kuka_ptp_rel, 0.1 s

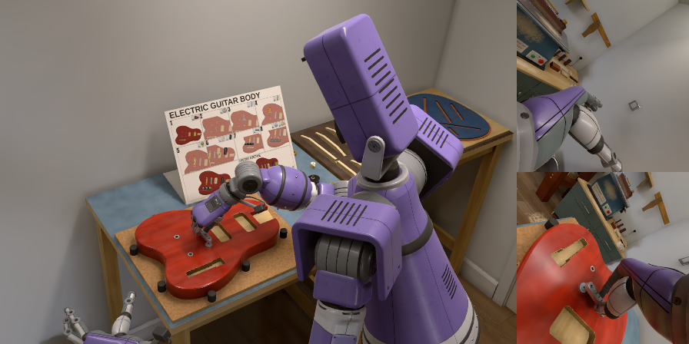R joints 44 20 -32 102 32 -69 -36, 527 -63 83, 36 -17 -92, 42 91 0, 3, tips 15 34 124, 16 58 126, 7 45 64, -11 43 56. L joints 6 26 49 115 83 -51 55, 430 432 309, 72 -70 0, -69 -71 12, 96, tips 15 12 123, 21 -106 124, 4 -106 125, -13 -107 122. Torso joints 489. Base. Camera -164 978 1181, 37 -73 -58, -88 -48 5

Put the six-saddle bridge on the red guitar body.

R: PTP_REL {A1 0.16, A2 0.04, A3 0.06, A4 0.29, A5 0.08, A6 -0.38, A7 0.15}
R: GRIP(0.0)
R: SET_thumb({thumb_x 0.4, thumb_y -1.7, thumb_z 0.1})
